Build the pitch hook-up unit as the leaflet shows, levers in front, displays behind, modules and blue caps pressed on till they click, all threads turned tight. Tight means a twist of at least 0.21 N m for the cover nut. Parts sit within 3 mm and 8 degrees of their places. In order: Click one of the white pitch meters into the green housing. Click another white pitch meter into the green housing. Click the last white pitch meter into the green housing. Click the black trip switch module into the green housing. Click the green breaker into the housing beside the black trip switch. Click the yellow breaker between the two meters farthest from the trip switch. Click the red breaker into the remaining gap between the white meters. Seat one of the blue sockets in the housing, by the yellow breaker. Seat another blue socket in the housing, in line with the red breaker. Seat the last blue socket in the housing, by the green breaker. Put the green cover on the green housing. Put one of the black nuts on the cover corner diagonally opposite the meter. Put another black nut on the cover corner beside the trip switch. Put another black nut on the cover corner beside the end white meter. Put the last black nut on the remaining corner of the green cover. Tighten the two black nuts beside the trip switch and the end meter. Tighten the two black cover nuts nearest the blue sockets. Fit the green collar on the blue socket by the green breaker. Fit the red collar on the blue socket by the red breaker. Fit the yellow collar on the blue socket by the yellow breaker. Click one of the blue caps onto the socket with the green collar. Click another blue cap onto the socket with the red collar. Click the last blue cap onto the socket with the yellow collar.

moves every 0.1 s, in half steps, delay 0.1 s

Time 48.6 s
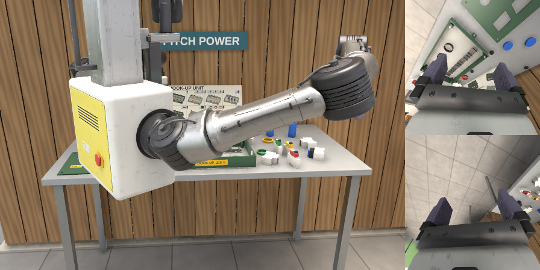C519 R600567483500600500440500580094e566534409 L451586597500600500440500580094e372556610

hold
R500494500 L500494500
R500480500e500482500 L500480500e500482500
R500464500e500464500 L500464500e500464500
R501450502e500452500 L500450500e500452500
R500448500e498452501 L500448500e500452500
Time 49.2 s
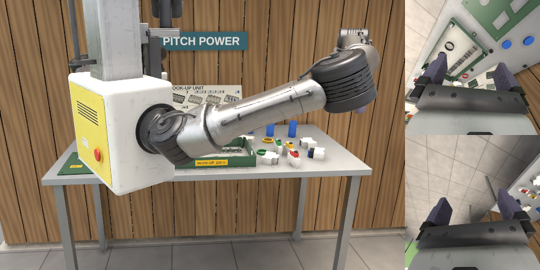C519 R600560483500600500440500580094e566527409 L451579597500600500440500580094e372550610

R500452500e498454501 L500452500e500454500
R500458500e500458500 L500458500e500458500
R500470500e502462499 L500470500e498462501
R500486500
hold
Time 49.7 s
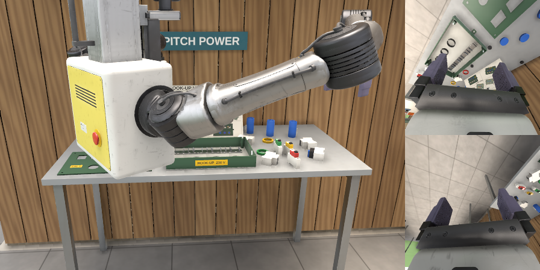C519 R600551483500600500440500580094e566517409 L451570598500600500440500580094e372540610

hold
hold
hold
B501501500
B504506500
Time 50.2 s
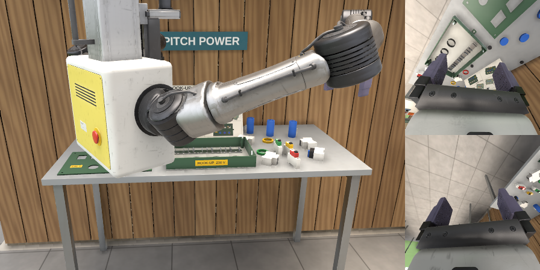C519 R600551483500600500440500580094e566518409 L451570597500600500440500580094e372540610

B509515500
B516526500
B523535500
B529544500
B533550500
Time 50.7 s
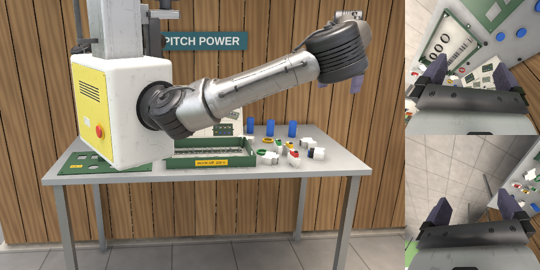C519 R599551499500600500440500580094e565518426 L450571614500600500440500580094e370540627

B535555500
B536557500
B537557500
B536555500
B533551500
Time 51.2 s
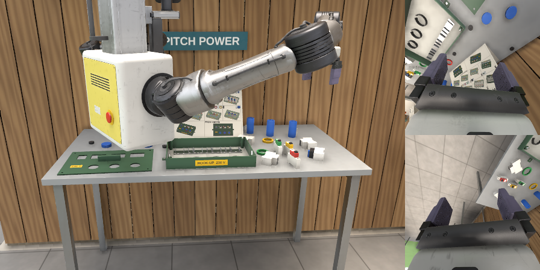C519 R596551530500600500440500580094e563518453 L447570645500600500440500580094e368540655

B530546500
B525539500
B519530500
B513520500
B506509500
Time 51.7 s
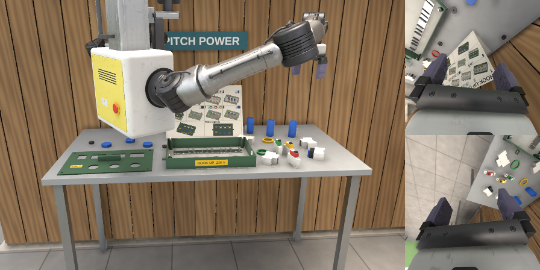C519 R594551555500600500440500580094e561518480 L445570670500600500440500580094e366540681

hold
hold
hold
hold
hold
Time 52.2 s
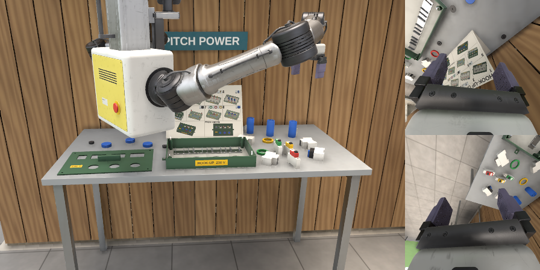C519 R594551556500600500440500580094e561518482 L445570671500600500440500580094e366540684

hold
hold
R497512505500504500500
R493530514500510500500
R486558527500520500500
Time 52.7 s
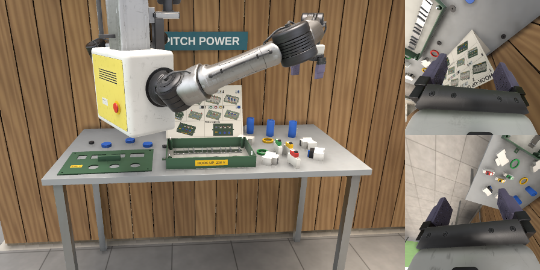C519 R594552557500600500441500581094e561518483 L445570671500600500440500580094e366540684

R481582540500530500500
R476602549500536500500e516518531
R473612552500540500500e517520538
R473616552500540500500e519524544
R474616553500540500500e520530551
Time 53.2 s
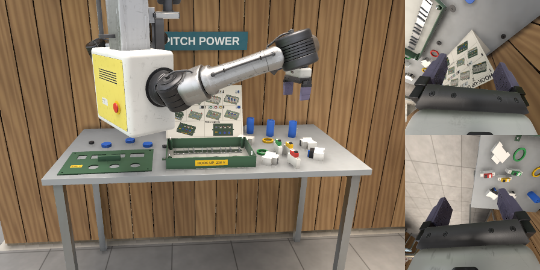C519 R588576568500600499467501594094e565522489 L445570671500600500440500580094e366540684

R473616555502540499500e519532557
R473618555502542499500e518536561
R473616555501542502500e516538568
R473614555501540502500e513542571
R476616555502540499500e514566569
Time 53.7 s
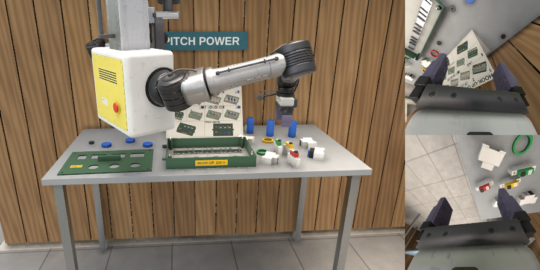C519 R581606582499600500503500600094e569531505 L445570671500600500440500580094e366540684

R474616553502540499500e512578566
R473614552500540500500e504570567
R475608550502538499500
R482590541502530499500
R489570527502520499500
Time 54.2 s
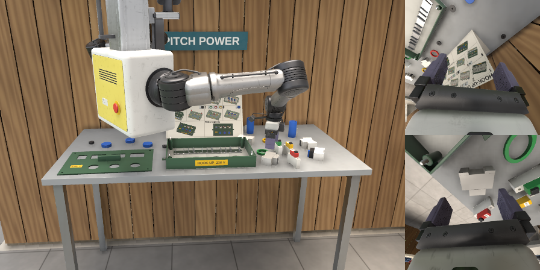C519 R575635595500600500537500593094e571548523 L445570671500600500440500580094e366540684

R496542514500510500500
R498522504500504500500
hold
R500502500
hold
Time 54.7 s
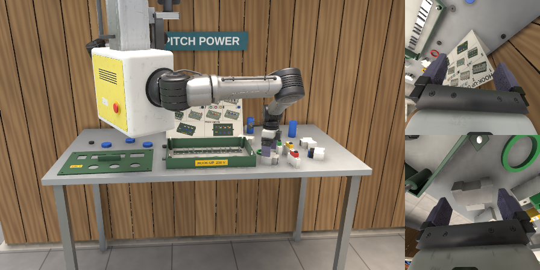C519 R574644598500600500544500590094e570555528 L445570671500600500440500580094e366540684

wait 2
L512506498500508500500
L527516498500520500500
L554530496500538500500
L577544492500552500500
L597556488500566500500
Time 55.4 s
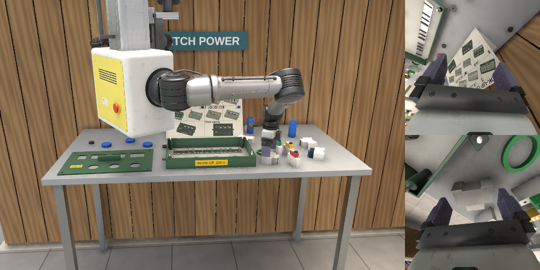C519 R574644598500600500543500590094e570555528 L453575670500600500456500590094e371537686

L607560488500574500500e616454522
L612562489500578497500e626464516
L612564489500578497500
L612564489499578498500
L613564488499578498500
